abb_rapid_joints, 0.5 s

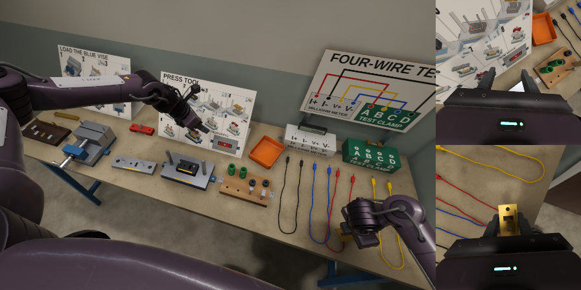R joints 10 40 -24 95 -78 -73 -14, 432 -342 922, 17 -37 -91, -91 -42 0, 40. L joints 88 56 -112 86 -33 5 -98, 613 254 1043, 42 -35 -84, -64 -77 0, 57. Torso joints 914. Base. Camera 127 24 1617, 57 19 -80, 32 -95 0
T_ROB_R: MoveAbsJ [10.5,40.5,-24.3,94.6,-78.1,-72.5,-13.9], vmax, fine, tool0;
T_ROB_R: g_MoveTo 39.8;
T_ROB_L: MoveAbsJ [87.6,56.0,-112.1,86.5,-33.0,5.1,-97.6], vmax, fine, tool0;
T_ROB_L: g_MoveTo 56.9;
Set_torso [914.2];
Set_base [0.0,0.0,0.0];

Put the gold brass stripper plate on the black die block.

T_ROB_R: MoveAbsJ [-2.0,13.9,1.6,97.6,-70.4,-100.0,-26.1], vmax, fine, tool0;
T_ROB_R: g_MoveTo 29.9;
T_ROB_L: MoveAbsJ [87.5,55.9,-112.1,86.4,-32.9,5.0,-97.6], vmax, fine, tool0;
Set_torso [915.1];
Set_base [-0.1,0.2,0.0];
